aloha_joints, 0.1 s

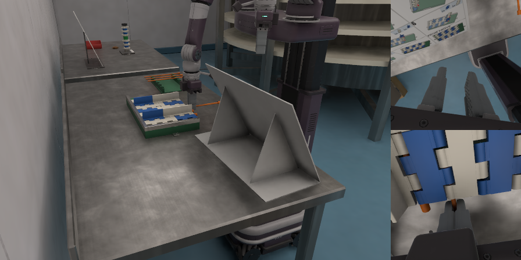R joints -30 65 31 65 0 19 29, 420 20 38, -1 0 -100, 1 -100 0, 5. L joints 19 14 4 148 2 15 130, 269 258 311, -1 -1 -100, -49 -87 1, 30. Torso joints 912. Base. Camera 857 1133 520, -34 -83 -44, -93 38 0
[0.328, 0.243, 0.070, 2.581, 0.035, 0.255, 2.263, 0.32, -0.523, 1.140, 0.545, 1.137, 0.005, 0.324, 0.513, 0.05, 0.912, 0.000, 0.000, 0.000]

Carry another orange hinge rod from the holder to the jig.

[0.329, 0.243, 0.070, 2.582, 0.035, 0.255, 2.263, 0.32, -0.523, 1.142, 0.543, 1.135, 0.004, 0.329, 0.512, 0.24, 0.912, 0.000, 0.000, 0.000]
